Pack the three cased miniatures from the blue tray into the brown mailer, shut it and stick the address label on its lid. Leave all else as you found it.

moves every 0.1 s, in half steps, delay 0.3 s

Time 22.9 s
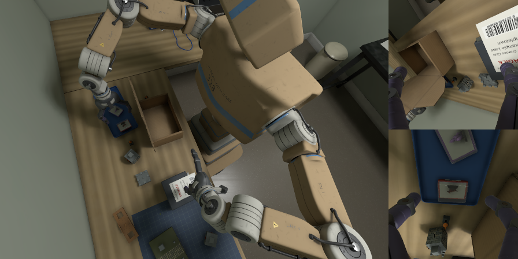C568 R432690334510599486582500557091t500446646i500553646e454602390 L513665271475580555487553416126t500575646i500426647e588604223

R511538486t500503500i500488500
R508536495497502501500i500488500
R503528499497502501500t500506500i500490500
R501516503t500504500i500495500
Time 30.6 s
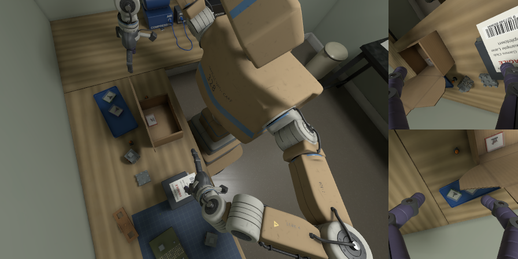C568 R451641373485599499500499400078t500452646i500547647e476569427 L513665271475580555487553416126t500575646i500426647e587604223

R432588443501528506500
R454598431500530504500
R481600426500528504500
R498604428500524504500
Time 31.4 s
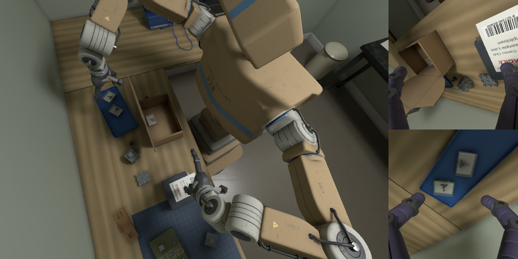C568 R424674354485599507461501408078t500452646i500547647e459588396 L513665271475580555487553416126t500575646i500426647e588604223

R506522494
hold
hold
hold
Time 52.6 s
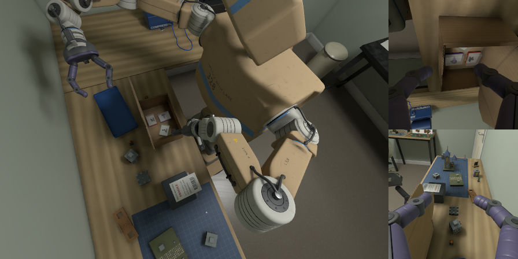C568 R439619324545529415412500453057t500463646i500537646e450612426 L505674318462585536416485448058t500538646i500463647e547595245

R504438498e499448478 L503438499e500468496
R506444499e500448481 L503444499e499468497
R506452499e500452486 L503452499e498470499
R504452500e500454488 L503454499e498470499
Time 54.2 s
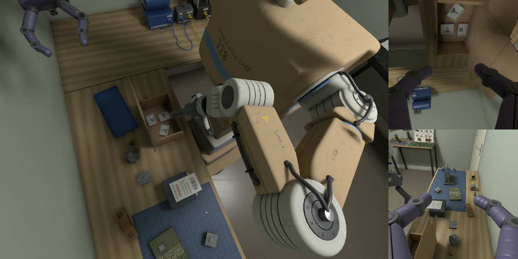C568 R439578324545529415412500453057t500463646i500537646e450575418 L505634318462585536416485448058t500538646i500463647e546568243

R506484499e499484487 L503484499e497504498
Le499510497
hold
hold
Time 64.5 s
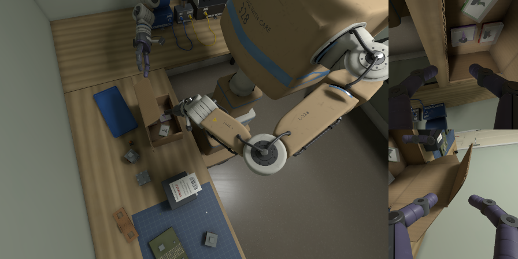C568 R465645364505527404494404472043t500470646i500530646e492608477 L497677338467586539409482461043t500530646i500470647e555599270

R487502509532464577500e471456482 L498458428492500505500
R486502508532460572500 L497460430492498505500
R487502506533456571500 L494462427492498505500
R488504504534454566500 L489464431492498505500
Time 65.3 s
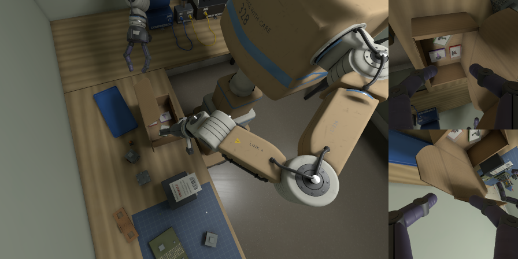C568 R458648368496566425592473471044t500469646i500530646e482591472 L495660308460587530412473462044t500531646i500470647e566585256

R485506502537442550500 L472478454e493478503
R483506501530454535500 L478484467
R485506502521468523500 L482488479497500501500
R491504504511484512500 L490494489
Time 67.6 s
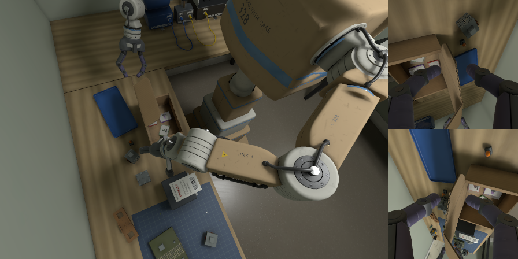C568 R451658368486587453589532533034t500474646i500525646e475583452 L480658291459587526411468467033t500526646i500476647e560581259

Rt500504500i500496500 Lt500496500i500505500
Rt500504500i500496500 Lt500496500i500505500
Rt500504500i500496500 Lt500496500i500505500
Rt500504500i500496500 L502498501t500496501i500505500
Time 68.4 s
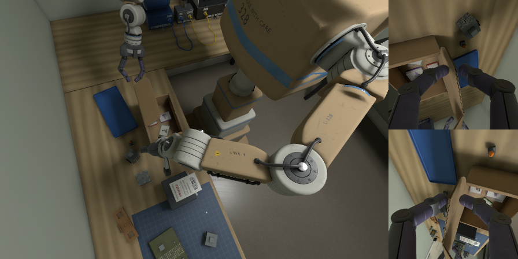C568 R451662366485587453589533533014t500485646i500515646e475585450 L478662292458587526411468467012t500515646i500487647e559584261

Rt500504500i500495500 Lt500499499i500502499
Rt500504500i500495500 Lt500495497i500508496
Rt500499500i500495500 Lt500491495i500515492
Rt500503498i500494497 Lt500487493i500520489
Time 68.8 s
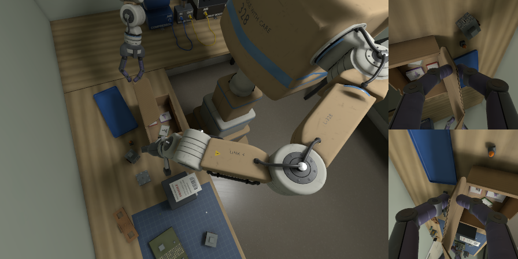C568 R451662366485587453589533533005t500489646i500511646e475585450 L478662292458587526411468467001t500510647i500492648e559584261

Rt500509496i500488494 Lt500487494i500519490
Rt500514493i500483490
R503496502500502500500t500513494i500484491
R510496504493512493500t500513494i500483491 L511496502509490501500
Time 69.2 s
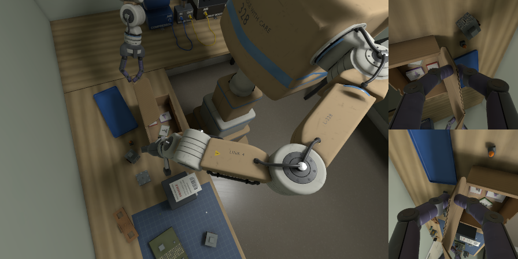C568 R451662366485587453589533533001t500490646i500508647e475585450 L478662292458587526411468467000t500509646i500494646e559584261

R519498507484526485500 L518498505522476502500
R528500508477534481500 L526500512532466501500
R533498507472540480500e516528550 L529500514535460501500
R534498503471542479500e517528544 L529500518534458503500
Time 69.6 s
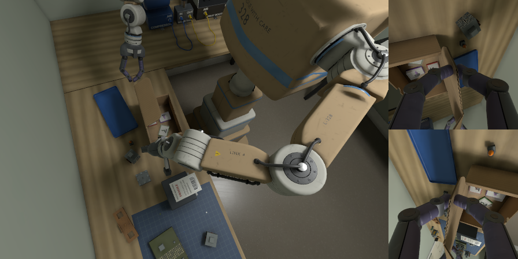C568 R451662366485586452590532529000t500492645i500507646e475586451 L478662292458586527412468464000t500509645i500494646e560584260

R536500499471544479500 L528500523534456503500
R536500495472544480500 L525500528534456503500
R536500492472544480500 L523502531535456501500
R536502487473546478500 L521504534535456501500
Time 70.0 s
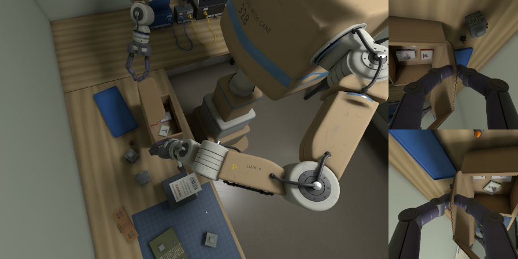C568 R457662367482579441598521498000t500492645i500507646e478591462 L483662294448579533427479435000t500509645i500494646e570591254

R536502485475546480500 L519502533532456501500
R534504484477546481500 L516504534531454500500
R535506482478546482500 L517506537529452499500
R537508479477548483500 L517510541529452499500e509540515
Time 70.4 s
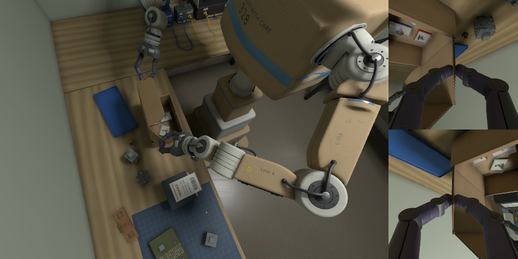C568 R463663366473571435593502464000t500492645i500506645e483599468 L488663300437571532452497412000t500509645i500495646e580598252

R538508477476548485500 L515512543528454501500
R538514477479544489500 L515518543523458505500
R539520480481538497500e549578460 L518524540517462511500
R537530486483530504500e560582450 L522532536510470514500
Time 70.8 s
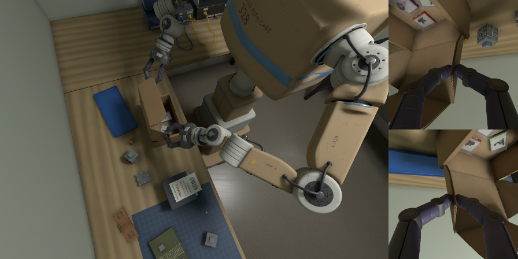C568 R470664363460565436575483436000t500493645i500507646e487609466 L491664306428565523484517403000t500508645i500494646e584606254

R538548500487514520500e567578455 L530548528498486522500
R533556511493498538500e563562469 L533560516484502533500
R526554519497490546500t500510496e551544483 L531556503473512535500
R516538515501488539500 L522542499473514528500
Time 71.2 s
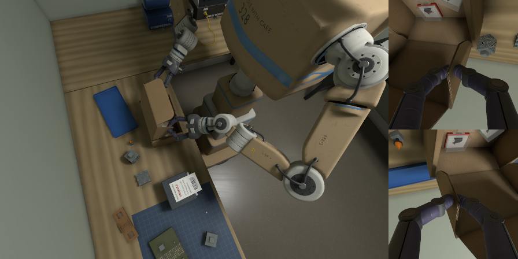C568 R476667360448560439556470423000t500493645i500507646e496624459 L493667313420559512507529405000t500507645i500493647e588618261

R509520508502490523500 L513524501483510515500
Lt500491496
R502500501501500503500
L503504502497500501500
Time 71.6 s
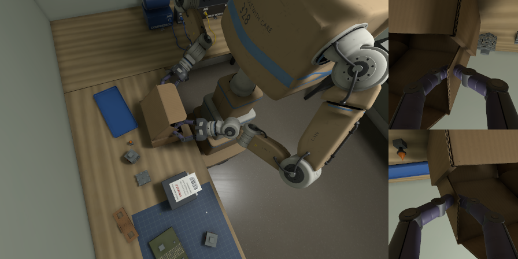C568 R482678362436542436564482425000t500494645i500508646e506633455 L499678314410542508499518402000t500507645i500493647e595628268

Rt500508496i500480490
L503502502i500521489
hold
hold
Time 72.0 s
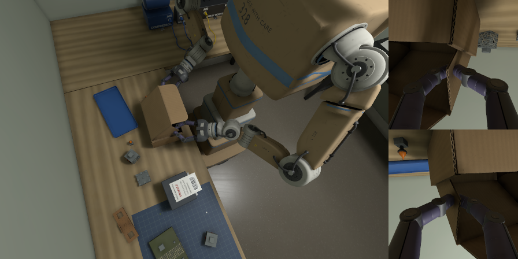C568 R482679362435540435566485426000t500494645i500509647e507634455 L499679315408539508498515401000t500507645i500493647e595629269

Rt500504498i500490496
Rt500499500i500501500
Rt500498500i500502500
Rt500496500i500504500
Rt500493500i500505499
Rt500493501
hold
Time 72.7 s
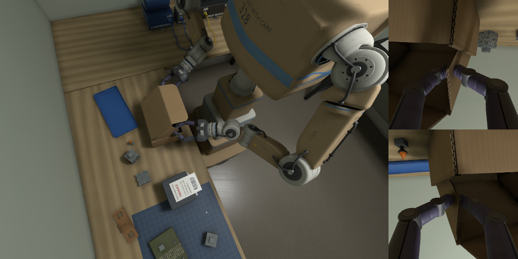C568 R482679362435540435566485426002t500492645i500511647e507634455 L499679315408539508498515401000t500507645i500493647e595629269

Ri500501500
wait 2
R510492511
R523484524
R539472539497492493500
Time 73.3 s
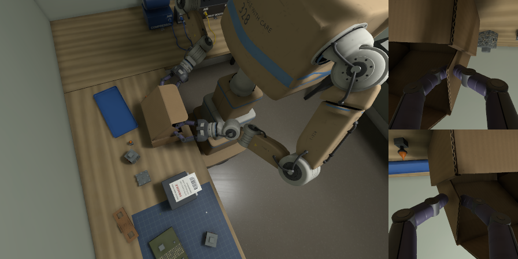C568 R482679362435540435566485426014t500485646i500515646e507634455 L499679315408539508498515401000t500507645i500493647e595629269

R550462553494482487500i500499500
R540442549487470473500
R521418534482462453500e410358604 Lt500492497i500522488
R511404509487462438500e400324579
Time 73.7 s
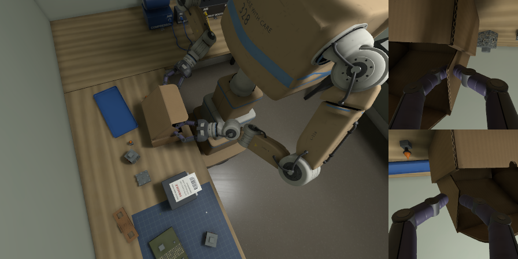C568 R487676368439541432568482429014t500485646i500516646e508633460 L499679315408539508498515401000t500507645i500493647e595629269

R510406485496466431500e413326537
R516432453515480436500
R521464421533498448500
R522484398544510464500
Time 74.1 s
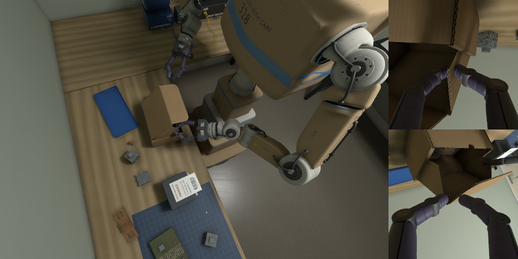C568 R493660372473549417571453449014t500485646i500515646e493609478 L499679315408539508498515401000t500508645i500493647e595629269

R520488390545514470500
R516498411538512477500
R513516446526510486500e504466384
R508530477514506492500e507500440
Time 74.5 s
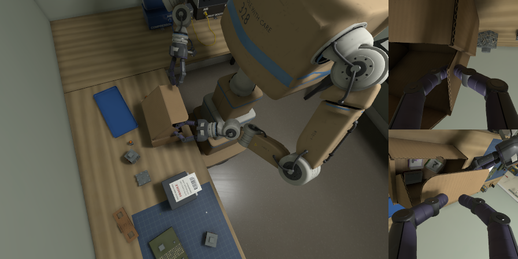C568 R498653355494570429553443438014t500485646i500515646e476587457 L499679315408539508498515401000t500508645i500493647e595629269

R503534495e505518477
R502528504
hold
Rt500499501
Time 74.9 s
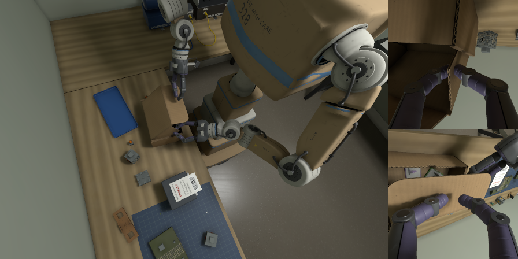C568 R500658345497582442544449426014t500485646i500515646e475578430 L499679314408539508498515401000t500508645i500494647e595629269

hold
Rt500498501
hold
hold
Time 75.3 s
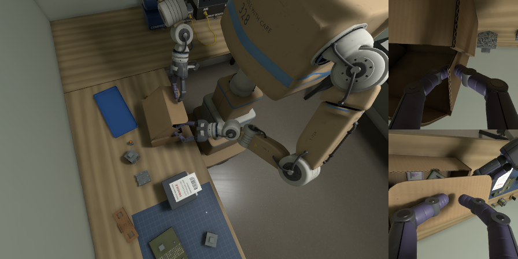C568 R500661345497582442544449426013t500485645i500515646e475581430 L499679314408539508498514401000t500508645i500494647e595629269

R499498502
Rt500498501
R501498503
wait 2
Lt500495498i500511495
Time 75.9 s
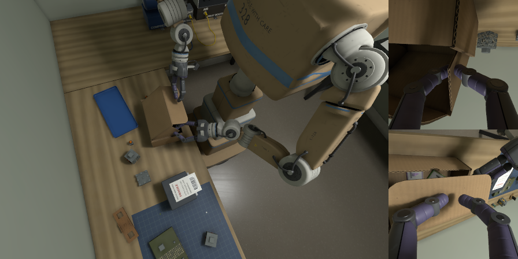C568 R500661345497582442544449426013t500485646i500515646e475581430 L499679315408539508497514401000t500508645i500494647e595629269

Lt500501500i500501500
Rt500498500 Lt500502500i500498500
Lt500504500i500496500
Lt500507500i500492499
Lt500507500
Rt500498501 Lt500503501i500495500
Li500498500
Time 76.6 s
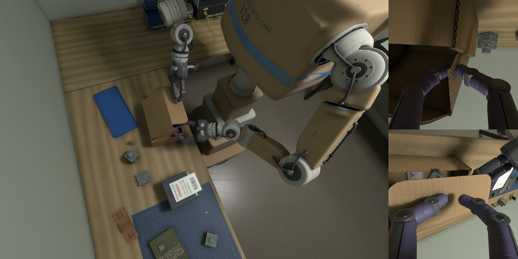C568 R500661345497582442544449426014t500484646i500515646e475581430 L500680315409540508497514401005t500512646i500491647e595629269

Lt500499500
hold
L512492500
L530484498
L553474495506506499500
L571462493513518494500
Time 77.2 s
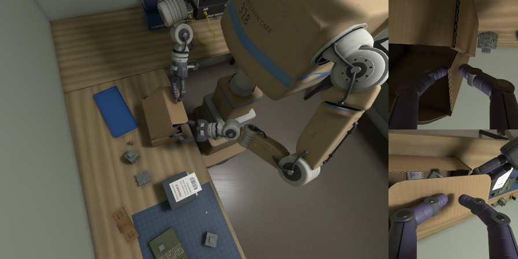C568 R500661345497582442544449426014t500484646i500515646e475581430 L499680315409540508497514401014t500516646i500485646e595629269

L565442491526528486500
Rt500499500 L543414492540536474500
L509402496548536462500
L475406498543530451500e452382448
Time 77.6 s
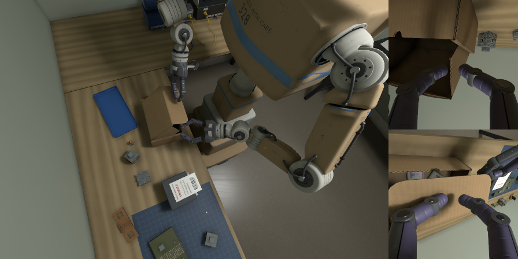C568 R500661345497582442544449426014t500484646i500515646e475581430 L509675314410541515492519402014t500516646i500485646e602623263

L438428501527514446500
L399456502506498445500
Rt500500501 L377478507490486449500
R501498503 L370482510485484453500
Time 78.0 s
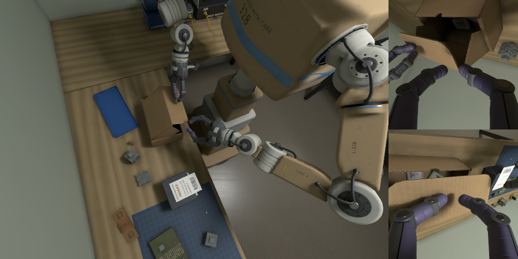C568 R500661345497582442544449426015t500484646i500515646e475581430 L512658313428551547480550416015t500516646i500485646e603599248

R501502503 L385496522486484458500
R500506500 L409522535489488469500
R500508500 L433546545493492481500e404502588
R500510500 L456562550e437522574
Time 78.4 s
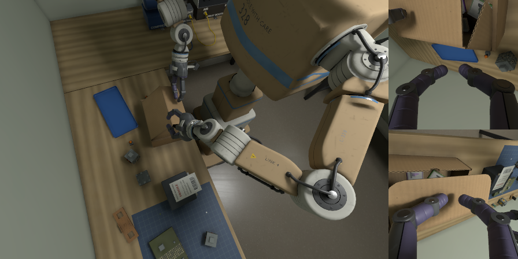C568 R499661345497582442544449426014t500485646i500515646e475581430 L489653314448574543504553415015t500516646i500485646e571589253

R500512500t500498500 L474566548
R497514498 L488564542
R493514496 L501550529
R487518494t500497501 L513534517
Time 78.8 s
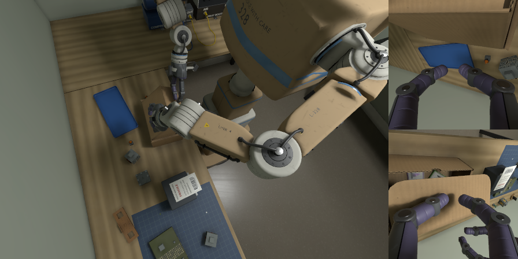C568 R499663345497582442544449426013t500486646i500515646e475582430 L474661322458583537517547413015t500516646i500485646e550588270

R485522493 L518518509
R485528493t500496501 L516510505
R489530495 L512506503500500500500
R496532500 L514508504
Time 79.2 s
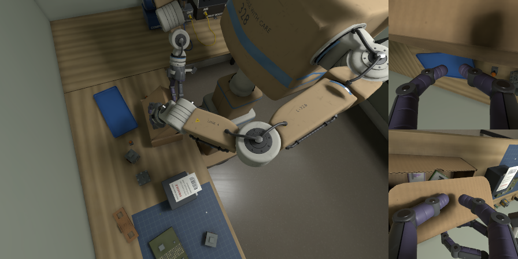C568 R497666344497582442544449426013t500486645i500515646e476585430 L473672328458583536517547413015t500516646i500485646e548595276

R503534502 L516510505
R510534504e507524497 L517512506
R515528507t500496502e505516496 L517514506t500500501
R519516507 L516516508
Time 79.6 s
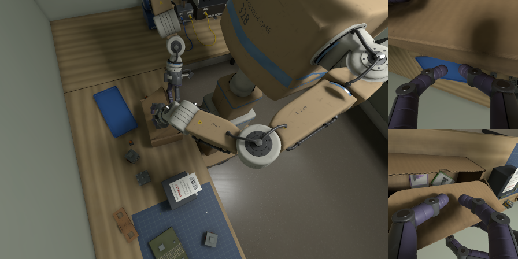C568 R495673343498582442544449426013t500485645i500515646e477589430 L475674329457583536517547413014t500515646i500485646e549596275

R522502509 L515518507t500502501
R527488513 L515520507
R526478519t500501500 L515522507t500504502
R527472522t500502499 L513522506t500506502
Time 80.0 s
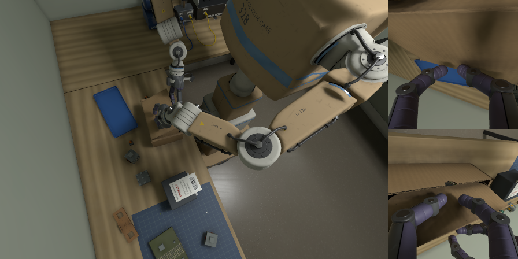C568 R497679345497582442544449426016t500483647i500515646e478593429 L477676329457583536517547413012t500513645i500485646e550598275

R519470522t500503499 L510520504t500506502
R514472519 L508518503t500506502
R509478515 L506514502t500506502
Lt500506502
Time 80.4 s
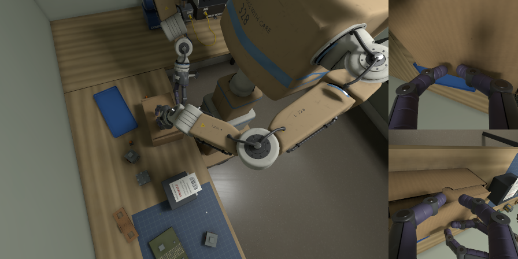C568 R502676348497582442544449426016t500482647i500515646e477592431 L479680330457583536517547413011t500513645i500485646e551600275

Lt500507502
R503498499 Lt500508503
hold
R500496507t500496500i500504500 L506494502t500515503i500495500
